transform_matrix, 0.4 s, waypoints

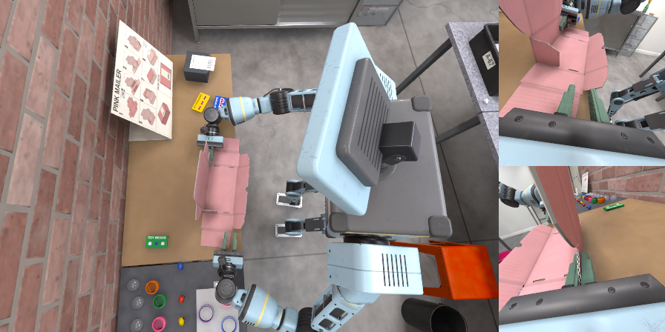R 529 -110 35, 0 96 -26, 100 -1 -1, 2. L 407 189 36, 0 -91 -42, -100 0 0, 26. Base. Camera 388 207 1092, -3 -29 -96, -100 -7 6
right matrix: 0.014 1.000 0.003 0.529 0.263 -0.006 0.965 -0.110 0.965 -0.012 -0.263 0.035; gripper: 0.002
left matrix: 0.000 -1.000 0.000 0.407 -0.421 0.000 -0.907 0.189 0.907 0.000 -0.421 0.036; gripper: 0.026
base: 0.000 0.000 0.000

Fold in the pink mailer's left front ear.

right matrix: 0.010 1.000 0.003 0.528 0.273 -0.006 0.962 -0.110 0.962 -0.008 -0.273 0.033; gripper: 0.000
left matrix: 0.004 -1.000 0.001 0.325 -0.343 -0.002 -0.939 0.185 0.939 0.003 -0.343 0.023; gripper: 0.065
